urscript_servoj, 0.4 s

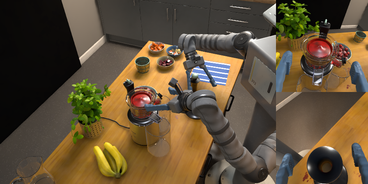R joints 48 59 -28 135 -98 98 -55, 340 -130 194, -6 69 -72, 100 9 0, 124. L joints 69 21 -28 98 -135 101 -38, 615 12 349, 37 -78 -50, -90 -43 0, 124. Camera 847 754 1119, -14 -72 -68, -96 27 -9
servoj([0.8356, 1.0247, -0.4895, 2.3575, -1.7103, 1.7183, -0.9672]) # right
rq_move(0) # right
servoj([1.1995, 0.3627, -0.4894, 1.7025, -2.3548, 1.7608, -0.6602]) # left
rq_move(0) # left

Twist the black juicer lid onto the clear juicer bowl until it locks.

servoj([0.7284, 1.0494, -0.4857, 2.3695, -1.7215, 1.6405, -1.0032]) # right
servoj([1.1344, 0.3669, -0.5780, 1.7041, -2.4022, 1.7542, -0.6745]) # left
rq_move(82) # left
